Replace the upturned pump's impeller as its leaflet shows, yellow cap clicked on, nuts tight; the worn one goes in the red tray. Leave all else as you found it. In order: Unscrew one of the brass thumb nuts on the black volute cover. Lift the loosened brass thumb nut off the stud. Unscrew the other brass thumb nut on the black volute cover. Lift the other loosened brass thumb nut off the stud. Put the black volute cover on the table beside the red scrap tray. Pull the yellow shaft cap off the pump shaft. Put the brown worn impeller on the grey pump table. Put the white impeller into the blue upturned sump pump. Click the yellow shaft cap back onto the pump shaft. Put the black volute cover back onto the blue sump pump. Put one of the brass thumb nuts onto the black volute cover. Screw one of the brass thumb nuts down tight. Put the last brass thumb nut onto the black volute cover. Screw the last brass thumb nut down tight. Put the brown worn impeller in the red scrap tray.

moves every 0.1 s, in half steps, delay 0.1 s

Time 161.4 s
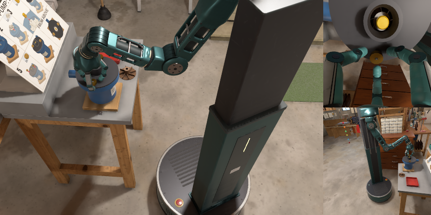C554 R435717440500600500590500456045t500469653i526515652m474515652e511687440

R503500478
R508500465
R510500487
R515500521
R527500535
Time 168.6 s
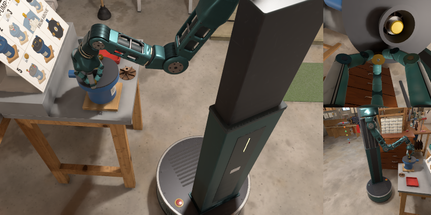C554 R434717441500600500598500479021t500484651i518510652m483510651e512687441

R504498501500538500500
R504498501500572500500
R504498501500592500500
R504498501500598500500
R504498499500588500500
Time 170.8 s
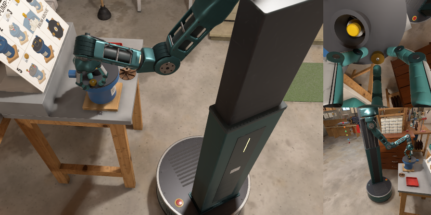C554 R434717441500600500542500409042t500470653i526515653m475514652e503682436

R502500500500430500500
R502500500500408500500
R500500502500400500500
R500500502500406502500
R500498502500440502500
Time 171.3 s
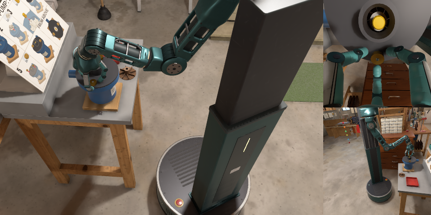C554 R435717441501600500589500454042t500470653i525515653m475514652e510686439

R500500500
hold
R500500500498500500500t500504500i497498500m502499500
R500500500t500506500i495497500m504498500
Rt500506500m504498500
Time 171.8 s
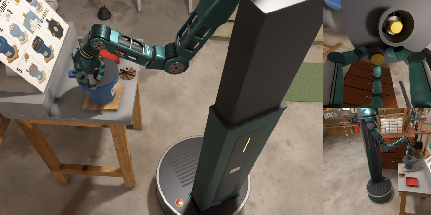C554 R434717441500600500598500480041t500471653i525514653m475514652e512687441

Rt500506500i495497500m504498500
Rt500506500i495497500m504498500
Rt500506500i495497500m504497500
Rt500506500i499500500m504497500
Rt500502499i497498499m502499499
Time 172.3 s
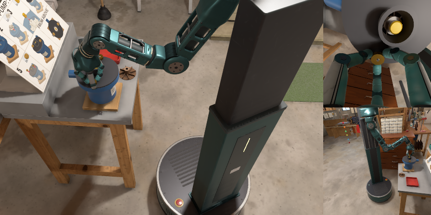C554 R434717441500600500598500479026t500481653i519511653m481511653e512687441

Rt500515492i480488489m518490490
Rt500528482i465480473m533481475
R502500500500506500500t500531480i461478468m537479470
R502498498500538500500t500532478i460477464m540477466
R502498498500572500500t500533477i459476462m541476463
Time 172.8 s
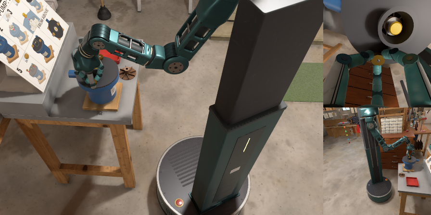C554 R434718441500600500597500475020t500484651i516509652m482510652e512687441

R503498496500592500500t500532477
R503498496500598500500t500532478
R501498496500588500500
R500498498502570500500
R500498498502542500500
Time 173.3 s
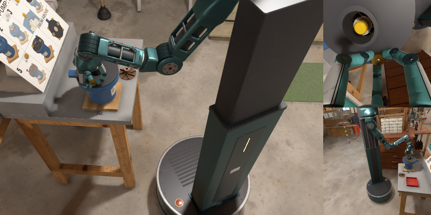C554 R434718441500600500552500415020t500484651i517510652m483510651e506684437

hold
hold
Rt500526484i466481474m533482475
Rt500509496i487493494m513493494
Rt500499500i500500501m500500501
Rt500499500i501500500m499500500
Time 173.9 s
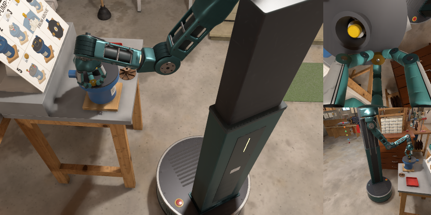C554 R435717441500600500542500409022t500483652i517510652m483510652e503682436

Rt500499499i501501499m499501499
Rt500499499i501501499m498501499
Rt500495500i504502500m495503500
Rt500489500i508505499m492505500
Ri507504500m494503501
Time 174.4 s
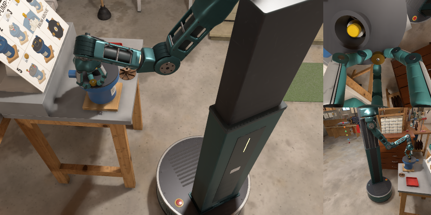C554 R434717441500600500541500409031t500478652i521512652m478512652e503682436

Rt500495500i504502500
R500496500i500500501m500500501
R500478500t500501501
R500458502500498500500m501500500
R502444514500492500500
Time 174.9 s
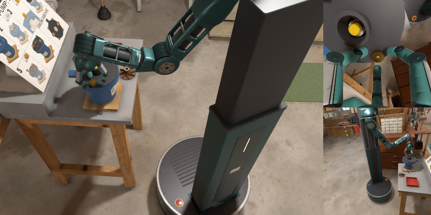C554 R434714441499600500541500409043t500471652i526515653m474515653e503682436

R507440532500488500500
R514454555500490500500
R521476574500492498500
R528500590
R533516596500496500500
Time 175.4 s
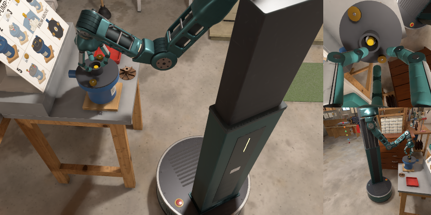C554 R438703454500600500548500412042t500471653i526515653m475515653e501681440

R539524597500496500500
R546526594500494500500
R550530591500494500500
R553536585500494500500
R551550577500492500500
